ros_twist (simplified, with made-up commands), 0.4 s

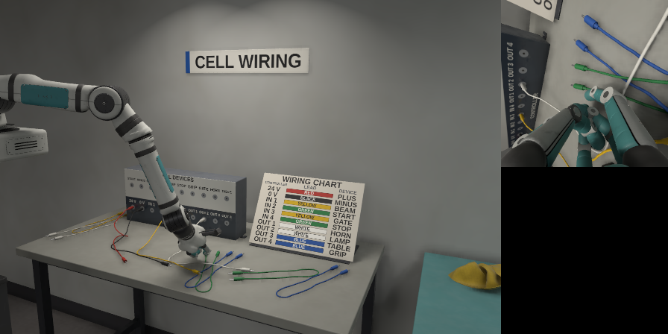R 479 -465 42, 71 8 -70, -63 52 -57, 21, tips 0 29 98, 14 -5 147, -7 -11 122, -8 11 146, -26 -8 109. Base. Camera -720 -1227 643, 89 42 -20, 43 -90 1

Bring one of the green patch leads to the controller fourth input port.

twist: {linear: {x: 0.048, y: -0.009, z: -0.070}, angular: {x: 0.01, y: 0.00, z: -0.07}}
gripper: {position: 0.023}
thumb: {thumb_x: 0.000, thumb_y: 0.000, thumb_z: 0.000}
index: {index_x: 0.000, index_y: 0.000, index_z: 0.000}
middle: {middle_x: 0.000, middle_y: 0.000, middle_z: 0.000}
ring: {ring_x: 0.000, ring_y: 0.000, ring_z: 0.000}
little: {little_x: 0.000, little_y: 0.000, little_z: 0.000}
cmd_vel: {linear: {x: 0.000, y: 0.000}, angular: {z: 0.000}}
